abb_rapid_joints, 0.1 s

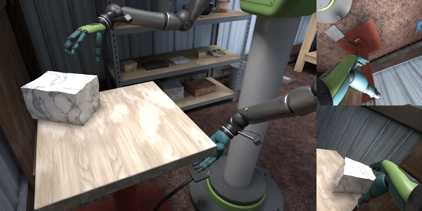R joints 34 13 -16 73 58 -46 -36, 708 -103 909, 35 36 -87, 70 52 50, 96, tips 15 -12 123, 21 106 124, 4 106 125, -13 107 122, -28 104 102. L joints 8 24 -82 70 -48 -63 -47, 352 191 571, 95 31 -2, -2 13 99, 96, tips 15 12 123, 21 -106 124, 4 -106 125, -13 -107 122, -28 -104 102. Camera 653 716 1173, -22 -82 -53, -96 26 -1
T_ROB_R: MoveAbsJ [34.0,13.0,-16.4,73.2,58.5,-46.1,-36.2], vmax, fine, tool0;
T_ROB_R: g_MoveTo 96.0;
T_ROB_R: Set_thumb [14.9,-12.0,123.1];
T_ROB_R: Set_index [21.1,105.7,124.2];
T_ROB_R: Set_middle [4.0,106.3,125.3];
T_ROB_R: Set_ring [-12.5,106.7,121.6];
T_ROB_R: Set_little [-28.1,104.4,102.2];
T_ROB_L: MoveAbsJ [7.6,24.3,-81.9,70.3,-47.5,-62.6,-47.1], vmax, fine, tool0;
T_ROB_L: g_MoveTo 96.0;
T_ROB_L: Set_thumb [15.0,12.0,123.1];
T_ROB_L: Set_index [21.1,-105.7,124.2];
T_ROB_L: Set_middle [4.0,-106.2,125.3];
T_ROB_L: Set_ring [-12.6,-106.9,121.5];
T_ROB_L: Set_little [-28.2,-104.4,102.2];

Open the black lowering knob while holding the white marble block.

T_ROB_R: MoveAbsJ [34.3,12.2,-15.8,68.4,70.1,-44.9,-50.6], vmax, fine, tool0;
T_ROB_R: Set_index [21.1,105.6,124.3];
T_ROB_R: Set_ring [-12.6,106.7,121.6];
T_ROB_L: MoveAbsJ [11.3,19.9,-85.0,62.8,-49.5,-58.6,-50.4], vmax, fine, tool0;
